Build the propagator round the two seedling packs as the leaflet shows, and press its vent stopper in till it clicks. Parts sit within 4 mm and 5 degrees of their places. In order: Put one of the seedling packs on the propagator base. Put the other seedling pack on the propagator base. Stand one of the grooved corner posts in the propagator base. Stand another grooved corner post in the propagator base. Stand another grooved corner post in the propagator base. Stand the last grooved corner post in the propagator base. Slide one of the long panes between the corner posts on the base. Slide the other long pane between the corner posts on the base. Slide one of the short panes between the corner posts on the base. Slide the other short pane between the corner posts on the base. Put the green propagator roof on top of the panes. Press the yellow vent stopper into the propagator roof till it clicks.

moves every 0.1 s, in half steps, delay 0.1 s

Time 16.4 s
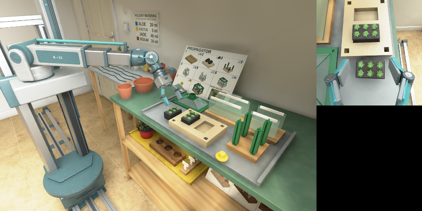C530 R516604441543576452426500433072e465561472

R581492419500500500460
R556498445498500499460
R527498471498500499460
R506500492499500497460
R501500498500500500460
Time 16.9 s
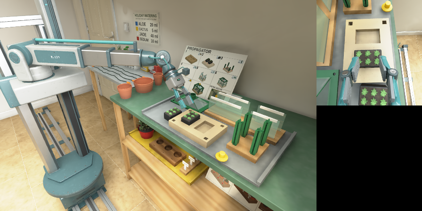C530 R528602428543576451426500433034e479558460

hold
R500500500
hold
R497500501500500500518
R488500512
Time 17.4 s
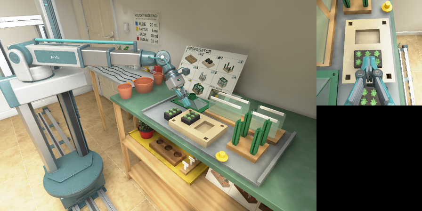C530 R528602428543576452426500433000e479558460

R473500525500502500540
R450502545500506500540
R435510557500508500540
R432532558498508499540
R443556550500508500540
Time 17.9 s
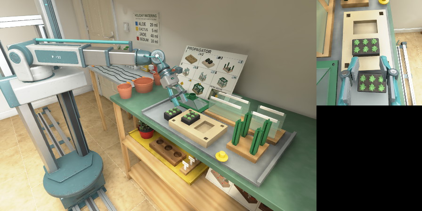C530 R520603436542576450424500435049e473558466

R462564533500508500540
R481558517
R492536507
hold
R500506500
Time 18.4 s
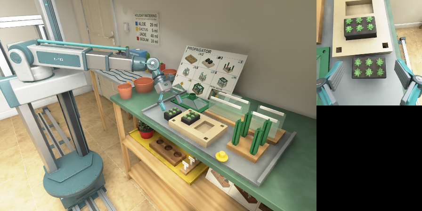C530 R513614441540576448421500439096e466567472

hold
hold
hold
R502516501500502500500
R501534503500504500500
R501546503
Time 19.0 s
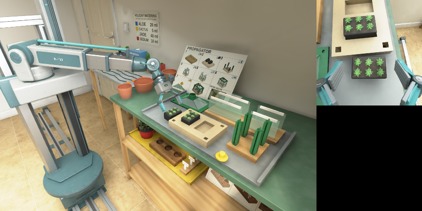C530 R513615441540576448421500439096e466568472

R501546503
R500530500
hold
R500506500
R500502500500500500460
